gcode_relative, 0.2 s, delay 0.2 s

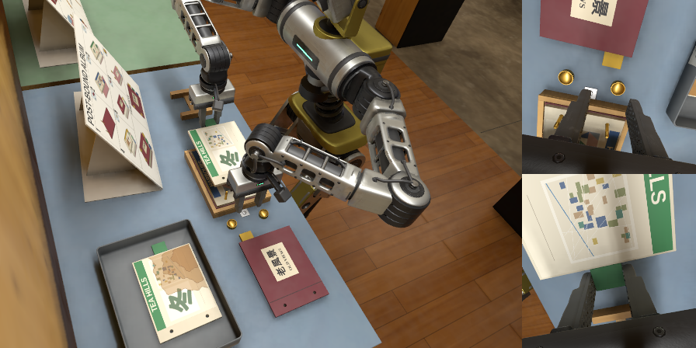R 349 -43 92, 0 -1 -100, 100 -6 0, 31. L 392 262 114, 0 0 -100, 100 -6 0, 40. Base. Camera 759 708 906, -42 -49 -76, -86 49 16

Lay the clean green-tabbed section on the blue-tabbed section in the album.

T1 G91 G1 X-0.2 Y4.1 Z-2.9 A0.0 B0.0 C0.0 S0.0
